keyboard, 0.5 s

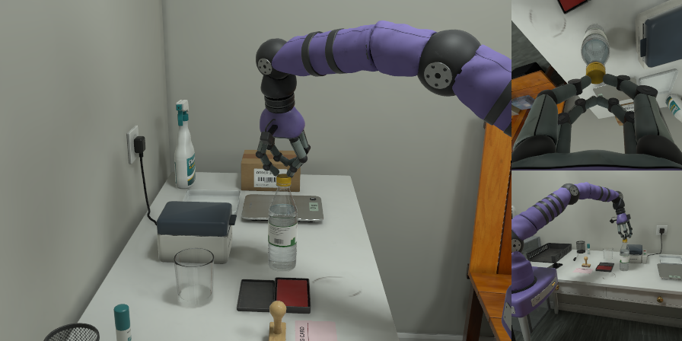R 66 381 1123, 11 95 28, -92 -1 39, 16, tips 16 -15 145, 18 17 144, -18 5 142, -18 -5 142. Camera 614, 0 33 94, 100 0 0

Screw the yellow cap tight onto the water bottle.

> d1 r1 s1 e8 x15
